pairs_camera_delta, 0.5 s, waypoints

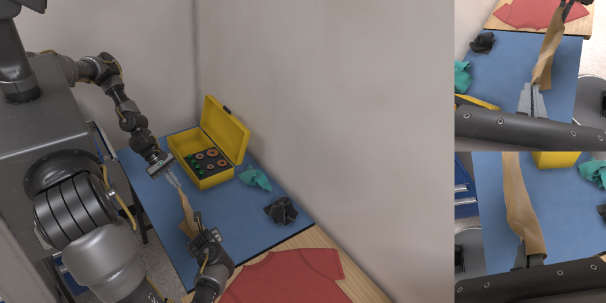R -78 302 1130, -7 18 98, 87 -46 15, 2. L -186 126 1232, 57 79 24, -75 61 -24, 2. Base. Camera 1072, 3 -76 -65

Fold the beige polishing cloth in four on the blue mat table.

R: position x=+26 y=+18 z=+37 rotation rx=-8.1 ry=-1.3 rz=+0.5 grip=-1 | L: position x=+36 y=+23 z=+48 rotation rx=+5.6 ry=-4.2 rz=+3.7 grip=+1 | base forward=+0 left=+0 turn_left=+0.0
